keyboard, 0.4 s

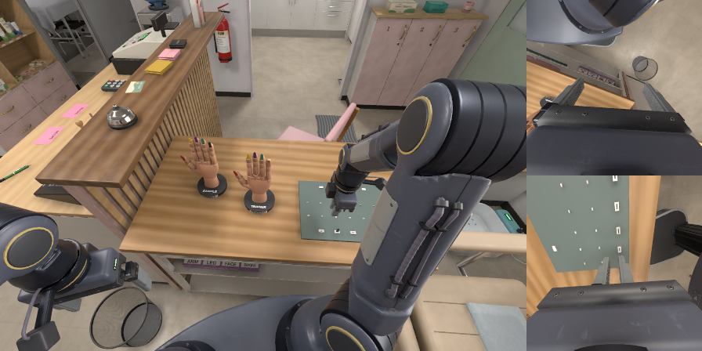R 224 605 381, 0 100 0, -6 0 -100, 16. L -274 446 104, 0 100 0, -96 0 -27, 110. Camera 738, 0 76 65, 100 0 0

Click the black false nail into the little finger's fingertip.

R> d28 f46 s14
